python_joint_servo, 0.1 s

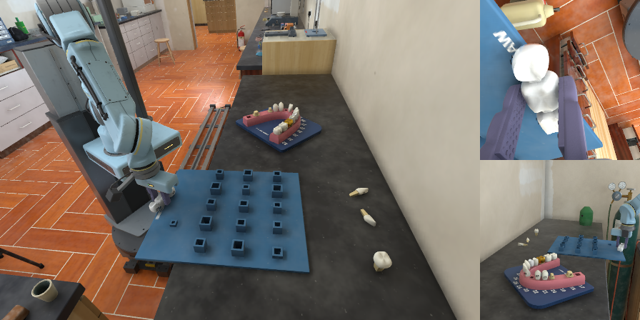R joints 25 33 9 103 -21 52 -130, 539 -159 31, 0 0 -100, -97 -24 0, 30. Torso joints 451. Camera 1017 -368 491, -51 61 -61, 79 61 -6
arm.servo_j([0.432, 0.576, 0.156, 1.801, -0.360, 0.901, -2.266])
arm.gripper.move(0.030)
torso.move(0.451)

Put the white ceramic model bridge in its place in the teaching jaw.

arm.servo_j([0.361, 0.565, 0.106, 1.782, -0.339, 0.929, -2.088])
arm.gripper.move(0.001)
